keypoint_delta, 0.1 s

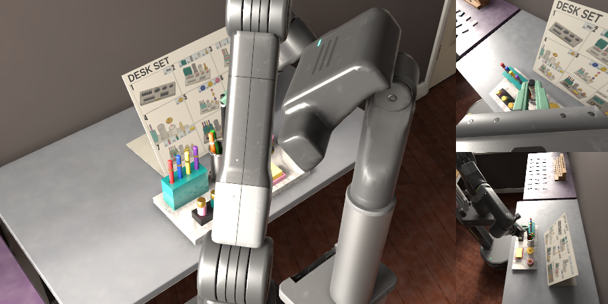R -15 845 1133, -69 72 5, 11 3 99, 11. Base. Camera 1926, -1 67 74, 100 2 0

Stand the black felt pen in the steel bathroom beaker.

R500508500501500515499499493 B500500500
